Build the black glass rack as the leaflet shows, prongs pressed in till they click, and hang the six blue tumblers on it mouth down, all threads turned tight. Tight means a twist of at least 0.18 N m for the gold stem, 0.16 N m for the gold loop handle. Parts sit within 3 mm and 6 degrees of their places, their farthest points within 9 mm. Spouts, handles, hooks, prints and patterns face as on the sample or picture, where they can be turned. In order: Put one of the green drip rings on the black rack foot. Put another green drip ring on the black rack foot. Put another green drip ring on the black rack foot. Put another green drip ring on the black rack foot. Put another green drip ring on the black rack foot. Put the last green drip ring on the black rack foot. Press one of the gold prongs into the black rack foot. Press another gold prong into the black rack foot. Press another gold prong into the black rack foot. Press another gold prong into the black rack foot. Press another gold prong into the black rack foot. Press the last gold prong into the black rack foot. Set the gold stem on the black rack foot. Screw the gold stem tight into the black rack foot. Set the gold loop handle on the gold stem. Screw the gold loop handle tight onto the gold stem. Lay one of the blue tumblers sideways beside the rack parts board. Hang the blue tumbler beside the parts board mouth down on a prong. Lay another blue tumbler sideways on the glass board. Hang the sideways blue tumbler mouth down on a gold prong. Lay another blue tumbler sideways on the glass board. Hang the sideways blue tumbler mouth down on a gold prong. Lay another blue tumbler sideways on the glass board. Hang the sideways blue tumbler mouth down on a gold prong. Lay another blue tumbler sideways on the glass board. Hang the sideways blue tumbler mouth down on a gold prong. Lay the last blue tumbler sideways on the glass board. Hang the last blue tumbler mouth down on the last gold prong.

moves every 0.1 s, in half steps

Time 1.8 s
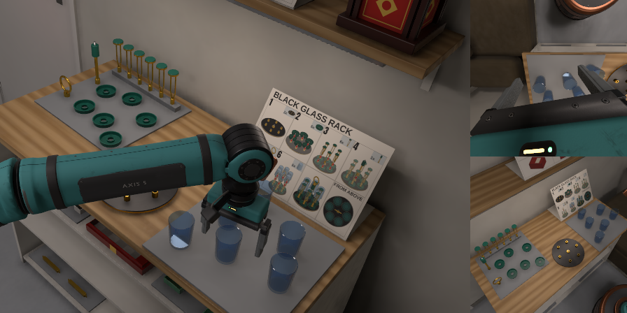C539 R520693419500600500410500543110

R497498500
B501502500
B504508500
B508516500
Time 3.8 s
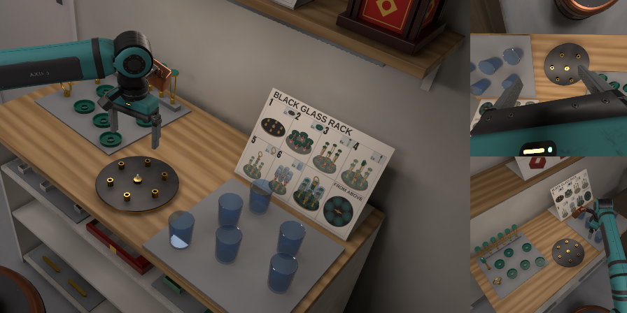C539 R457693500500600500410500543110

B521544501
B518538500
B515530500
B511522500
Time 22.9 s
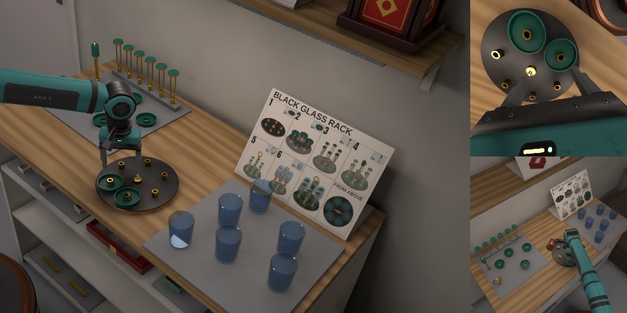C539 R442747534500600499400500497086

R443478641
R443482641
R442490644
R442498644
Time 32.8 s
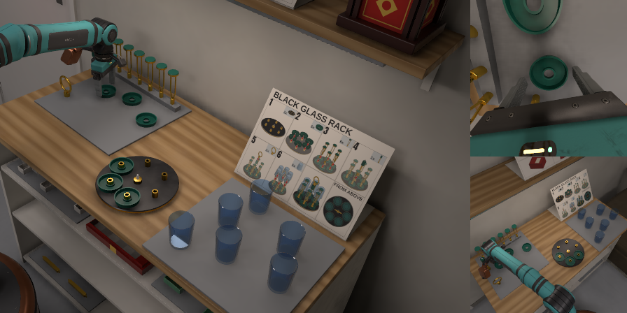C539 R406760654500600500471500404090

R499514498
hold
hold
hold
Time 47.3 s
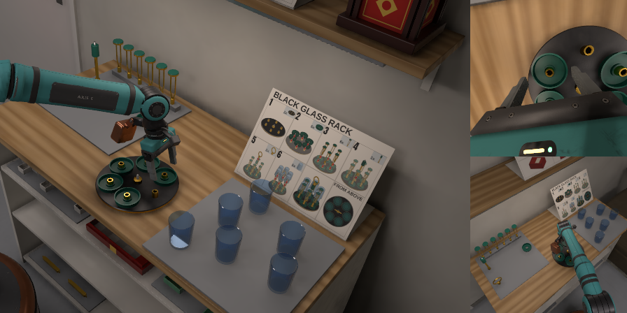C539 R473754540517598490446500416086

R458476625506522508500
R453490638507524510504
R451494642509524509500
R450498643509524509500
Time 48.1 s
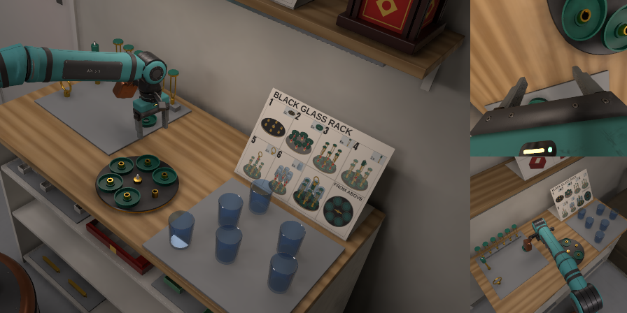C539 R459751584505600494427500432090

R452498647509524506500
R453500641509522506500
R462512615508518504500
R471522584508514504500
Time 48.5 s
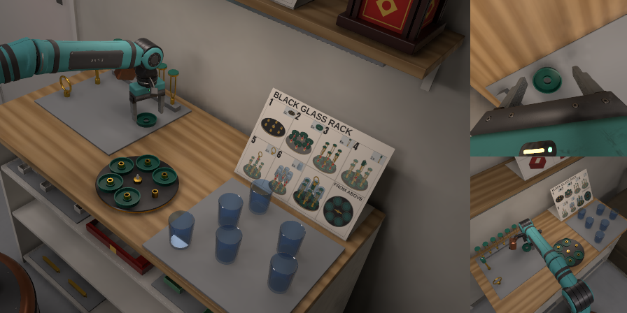C539 R452751607501600498419500442090

R482522547
R491512521
hold
hold
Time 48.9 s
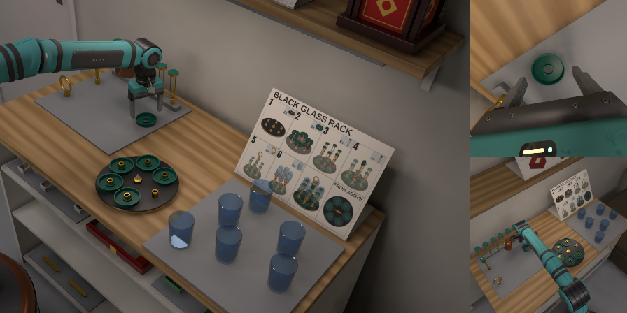C539 R450754613500600500416500445090

hold
R497514500
R498530501
R498542501
R500542500
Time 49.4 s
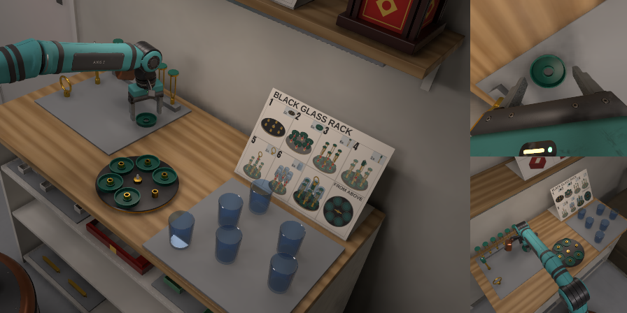C539 R450758613500600500416500445090

R499530498
hold
R497502500
hold
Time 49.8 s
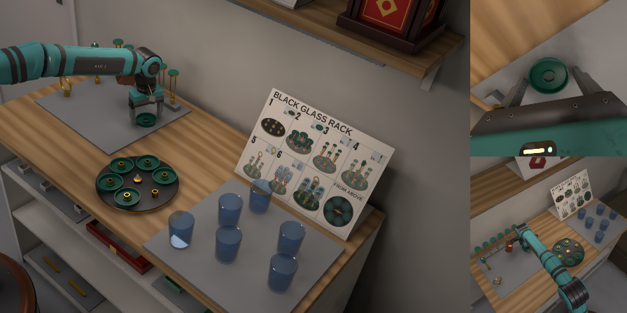C539 R450762613500600500416500445090

hold
hold
R497496500500500500482
hold
hold
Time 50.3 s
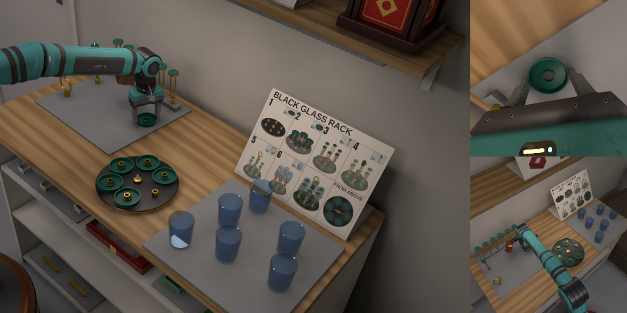C539 R450762613500600500417500445075

hold
R499494496
R502478482500506500500
R507460461500512500500
R512450428500522500500
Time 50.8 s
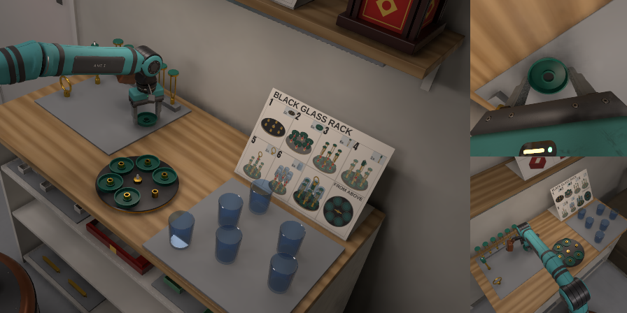C539 R451759610500600500414500448075

R519450398500532500500
R522456379500538500500
R524458371499542498500
R524462368499542498500
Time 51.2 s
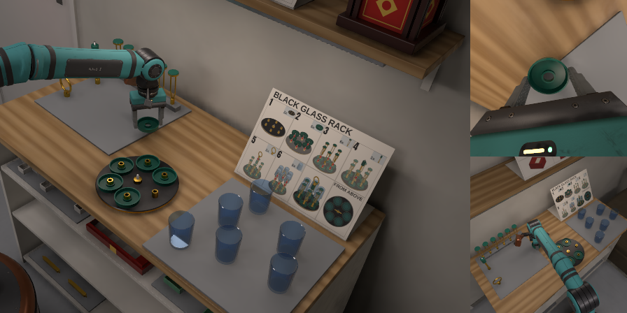C539 R455752591500600500406500467075

R525464365499542498500
R525470365500542500500
R525474365500542500500
R525480365500542500500
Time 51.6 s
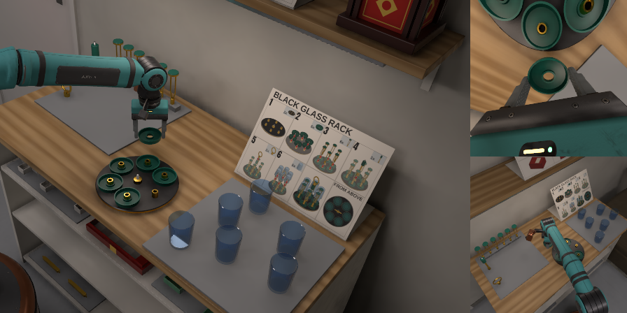C539 R459748569500600501400500490075

R525488365499542498500
R525494362497542500500
R525500362497544500500
R525506362498544501500
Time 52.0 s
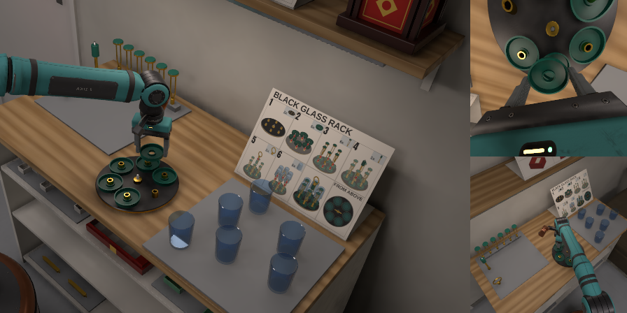C539 R464747547500600500401500515075

R525510365500544500500
R525512365499542498500
R524514371499540498500
R520520393499534498500
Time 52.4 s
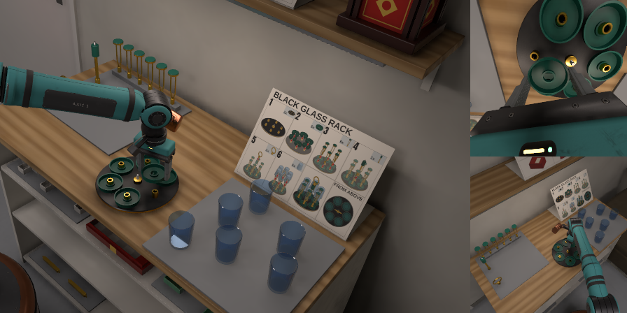C539 R468750526500600501407500538075

R513526422499524498500
R508522455499514498500
hold
hold
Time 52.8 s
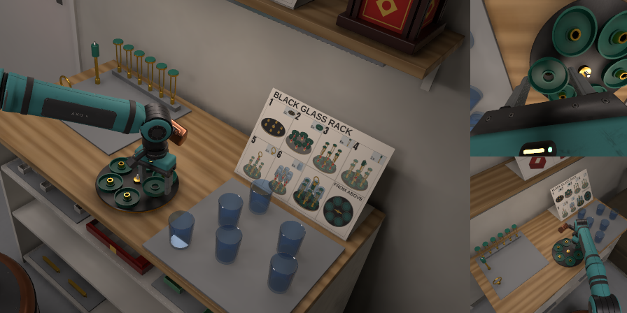C539 R470753518500600500411500546075

hold
hold
R497506500
R497516500
R497526500
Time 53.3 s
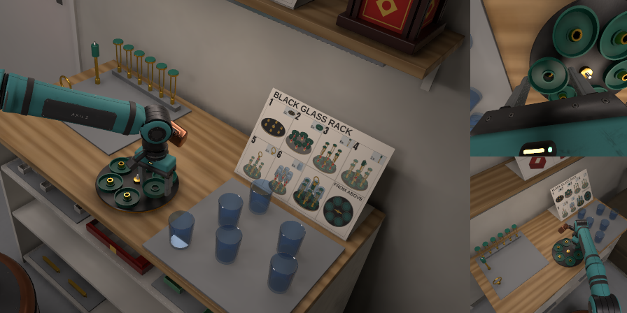C539 R470755518501600500411500546075

R497530500
R497530500
R497528500500500500500
R497520500
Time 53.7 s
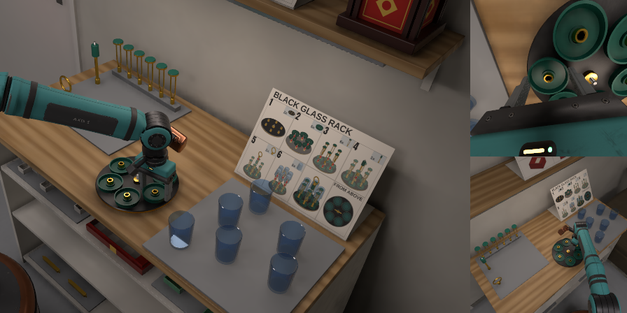C539 R470760518500600500411500546075

hold
hold
hold
R499498498500500500511
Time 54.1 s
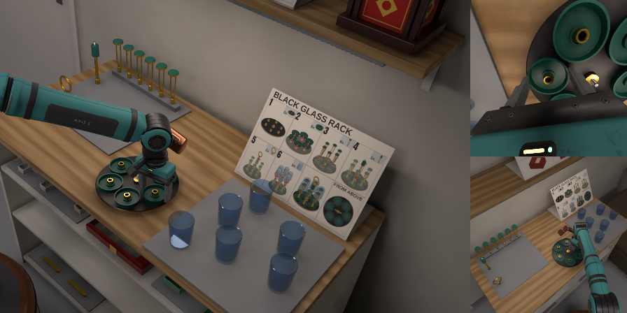C539 R470761518500600500411500546077

hold
hold
hold
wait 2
R497464500500496500500
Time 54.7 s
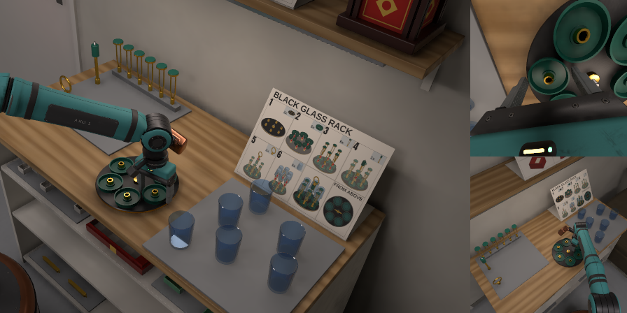C539 R470761518500600500411500545086

R496432508500490500500
R497410541500480500500
R498414580500472500500
R500426615500466500500
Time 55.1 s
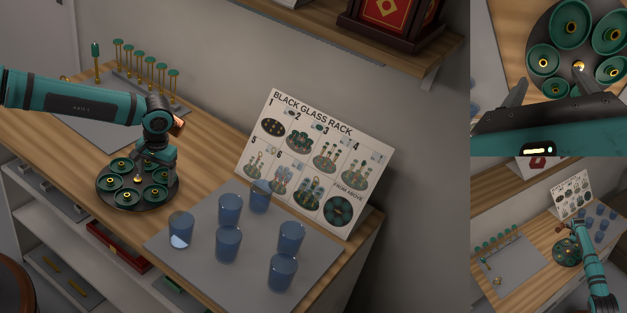C539 R470748525500600500406500535086

R499434630500464500500
R498436636500464500500
R497438637502464499500
R497440637503464500500
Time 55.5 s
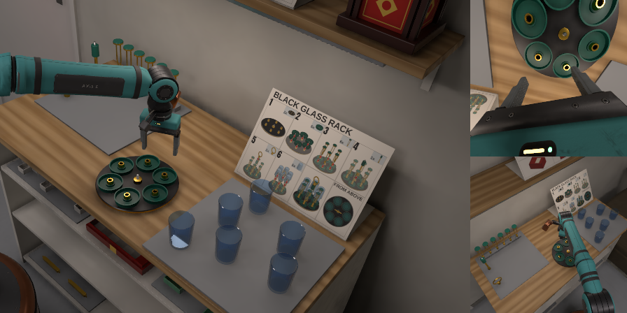C539 R470739547500600500401500515086

R498442639503462500463
R498446639500462500500
R499450640500462500500
R499454640500462500500
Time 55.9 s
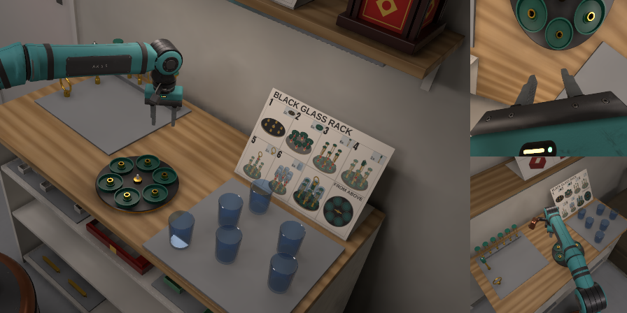C539 R470730570500600499400500494049

R498458643501462502500
R498462643501462502500
R498466646502462499500
R498472646502462499500
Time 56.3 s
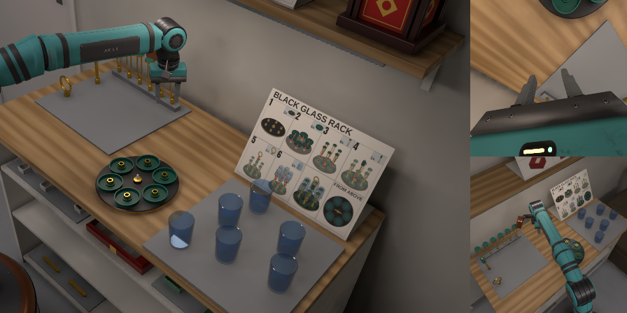C539 R470724594500600500404500473049

R498474646502460499500
R499478648500460500500
R499482648500460500500
R499484648500460500500
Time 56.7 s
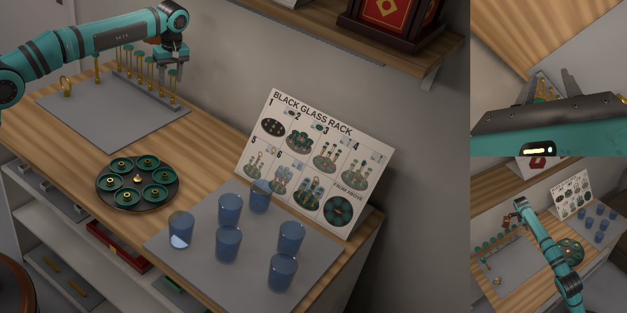C539 R470721618500600499412500452049

R497486642501462502500
R497494620501468502500
R497502593502476499500
R496504554502486499500
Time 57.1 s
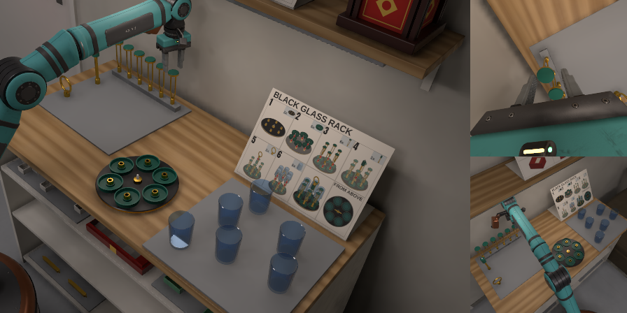C539 R470721637500600500422500437049

R497502524
hold
hold
hold
hold
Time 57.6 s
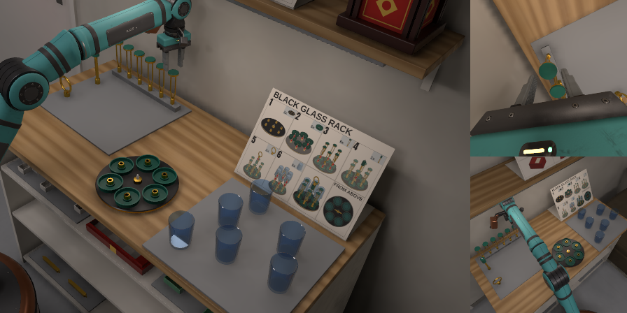C539 R470721639500600500423500436049

R497514500
R499532498
R499546498
R500546497
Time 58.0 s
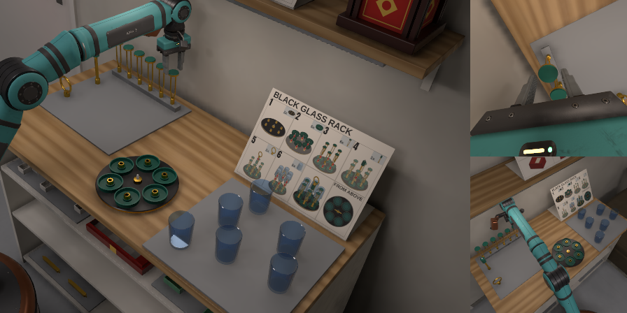C539 R470725639500600500423500436049

R499530498
R499514498
hold
hold
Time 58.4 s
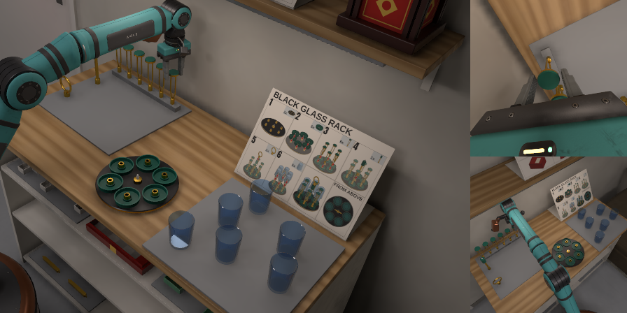C539 R470730639500600500423500436049

hold
R497498500500498500460
R497498500500498500460
R497498500500500500461
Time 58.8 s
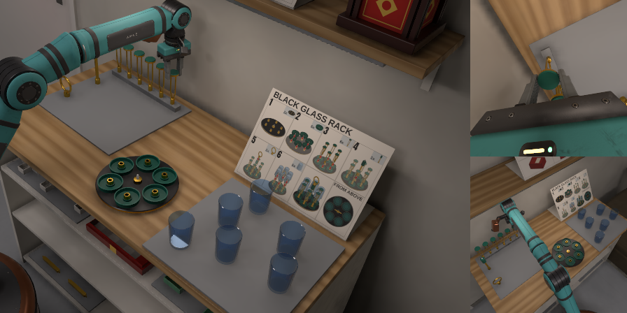C539 R470730639500600500423500436038

hold
R497480500
R497448500
R495422482
R489412454
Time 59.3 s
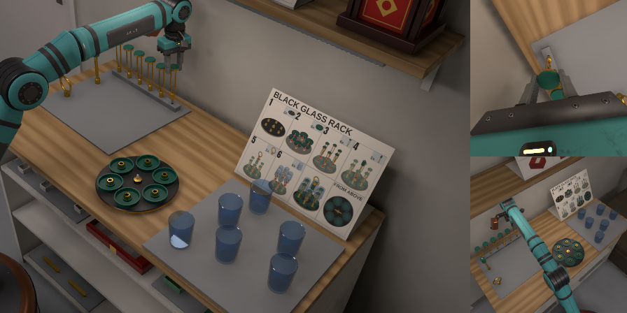C539 R470722638500600500423500436038

R484424418
R479444387500502500500
R475462368
R475474361
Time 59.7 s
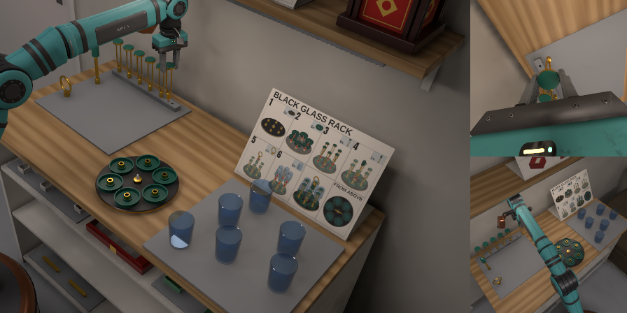C539 R467714620500600500423500436038

R474478359500502500500
R474480359
R473484358
R473486358499502498500
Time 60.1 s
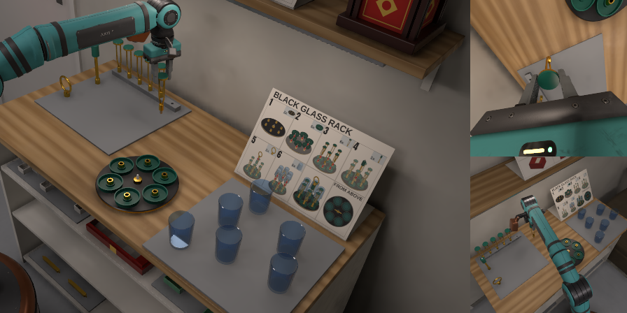C539 R464711598500600501422500437038

R474490356
R474492356
R474498356498502501500
R473502358
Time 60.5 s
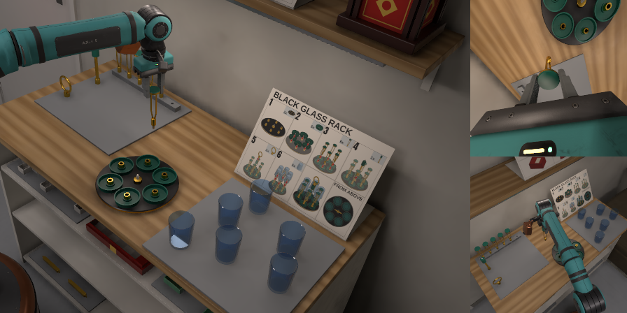C539 R460711574500600501422500438038

R474506359498504501500
R474508359
R474512359
R474516359
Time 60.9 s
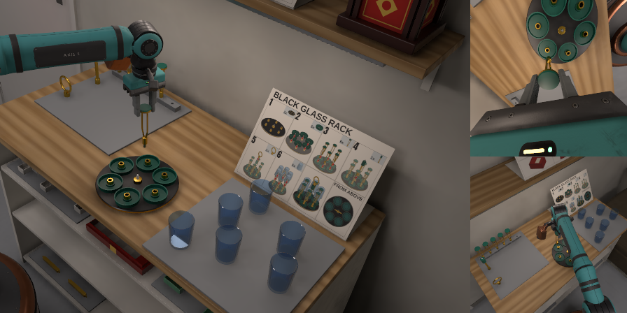C539 R456713552500600500421500439038

R474520359500502500500
R474522359
R474522359
R474522359497502500500
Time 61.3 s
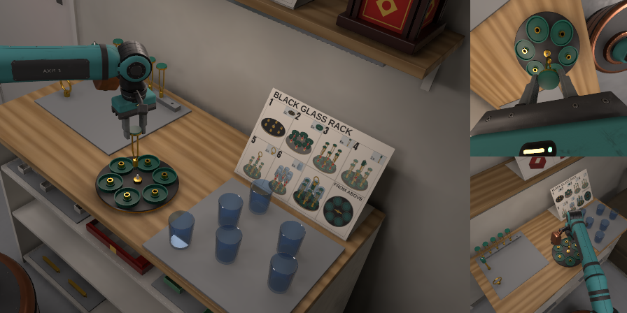C539 R453717529500600501421500439038

R477524374
R480528399
R487526433500502500500
R492516464
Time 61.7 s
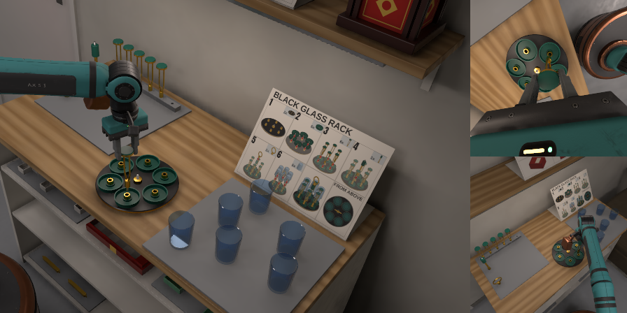C539 R450722513500600500420500440038

hold
hold
hold
R497502500
R497510500
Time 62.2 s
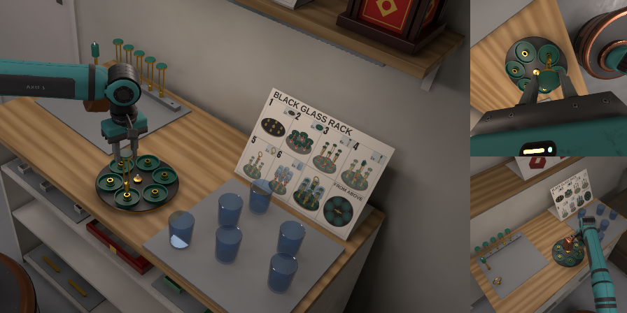C539 R450722512500600500420500440038

R497516500
R497520500
R497522500
R497522500
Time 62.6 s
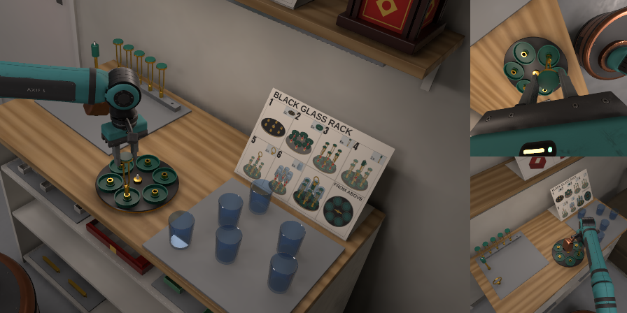C539 R450726512500600500420500440038

hold
R497506500
hold
hold
R497508500
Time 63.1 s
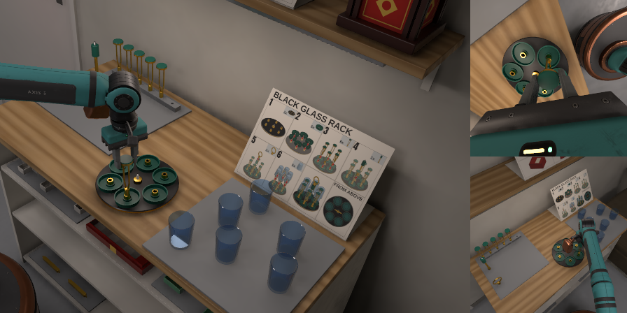C539 R450728512500600500420500440038

R497518500
R497526500
R497532500
R500534500
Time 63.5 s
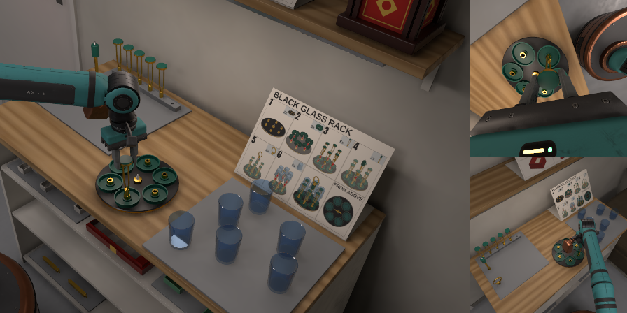C539 R450728512501600500420501440039

R500530500
R500520500
R500510500
R499502498
R499496498
R499494498
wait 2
R499494498498500501512
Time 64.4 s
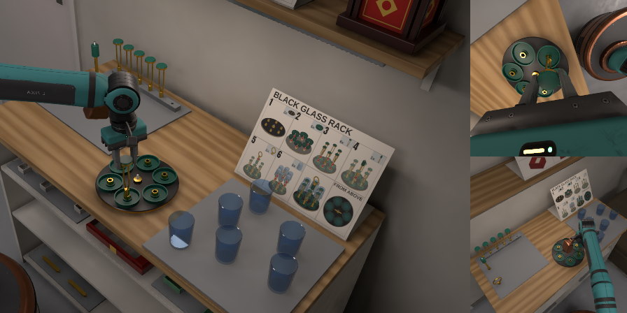C539 R450728512500600501420501440038

hold
hold
hold
hold
hold
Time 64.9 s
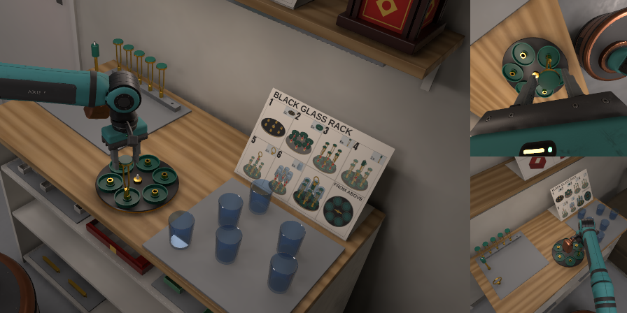C539 R450728512500600500420500440050

R497464502
R498436511
R500426549502498499500
R503444591502494499500
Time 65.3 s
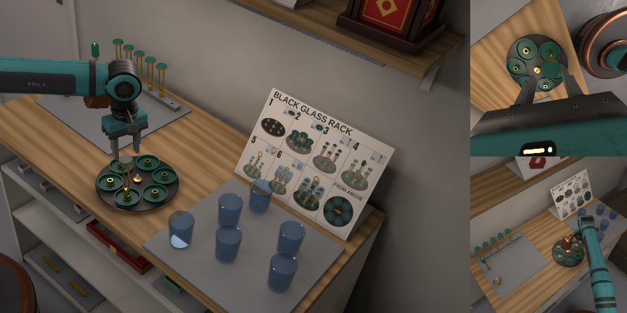C539 R450719516500600500420500440050

R506464626500492500500
R507472642500492500500
R507474645500494500500
R508476646502494499500
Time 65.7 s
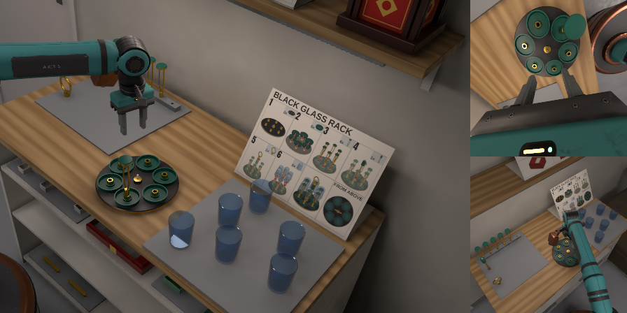C539 R452715538500600499423500437050

R507478645502492499500
R508482646502492499500
R508484646500492500500
R508488646501492502500
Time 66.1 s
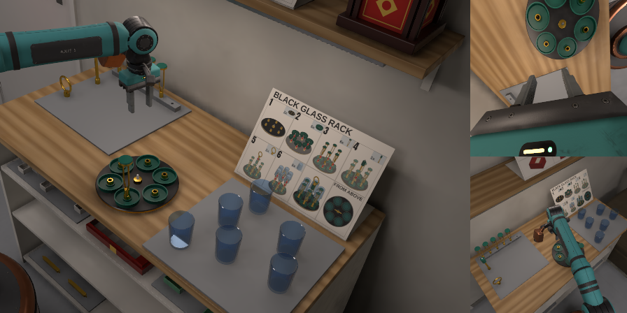C539 R453712562500600499425500434050

R508492646
R506494647503494500500
R506498647502492499500
R506502647502492499500
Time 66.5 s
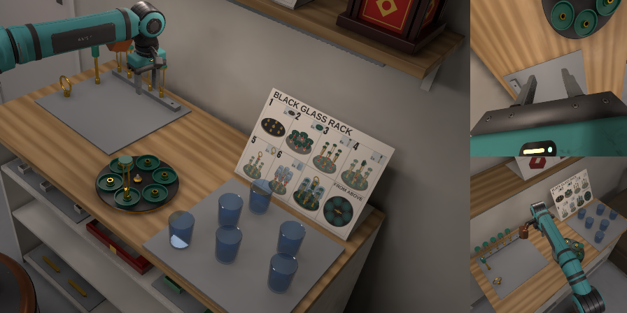C539 R455712586500600500428500431050

R507506645502492499500
R507508645502492499500
R507512645502492499500
R507516645502492499500
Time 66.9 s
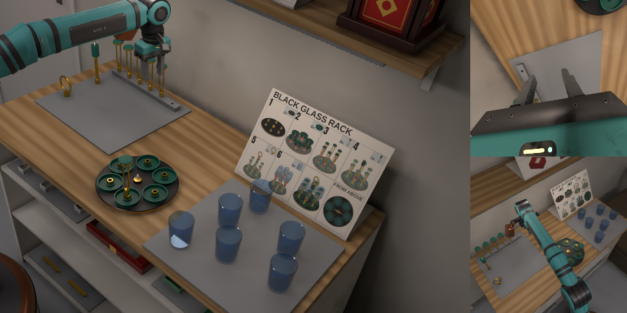C539 R456713610500600500431500428050

R507518645500494500500
R507520645500494500500
R507520645500494500500
R508520639503492500500
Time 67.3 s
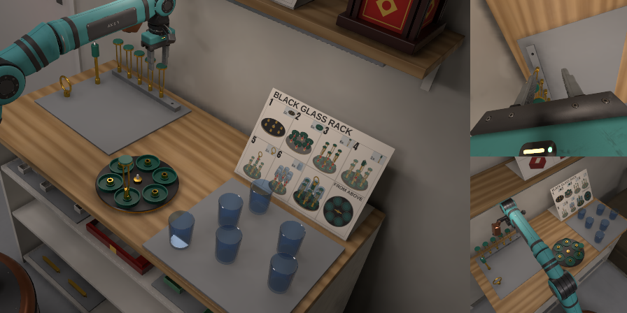C539 R458717634500600499434499425050

R505524619
R503526591502496499500
R501520553
R497508524500498500500
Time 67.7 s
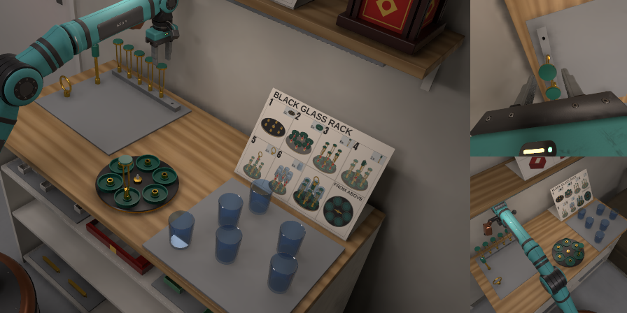C539 R459721648500600500435500424050

hold
hold
hold
R499516498
R499532498
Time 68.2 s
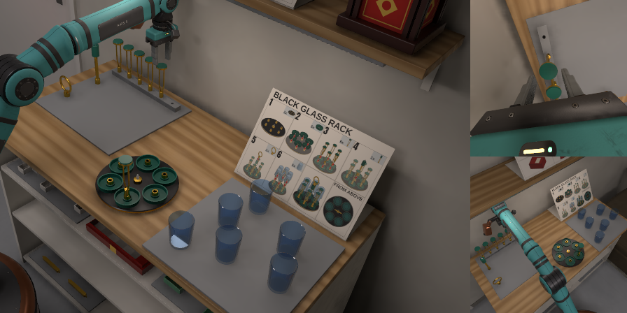C539 R459722648500600500436500423050

R499546498
R497546500
R497530500
R497514500
